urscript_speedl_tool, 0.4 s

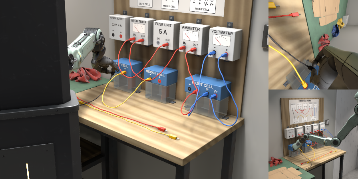R -102 490 1675, 71 62 34, -65 37 66, 0, tips 18 42 129, 25 67 130, 8 54 75, -14 52 67. Base. Camera 592, 0 33 94, 100 0 0

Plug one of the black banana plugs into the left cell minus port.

speedl(in_tool([-0.005, -0.001, 0.006, -0.01, -0.01, -0.01]), a=5)
rq_move(254)
set_thumb([0.002, 0.013, -0.007])
set_index([0.001, -0.013, -0.007])
set_middle([0.000, 0.000, 0.000])
set_ring([0.000, 0.000, 0.000])
set_base([0.000, 0.000, 0.000])
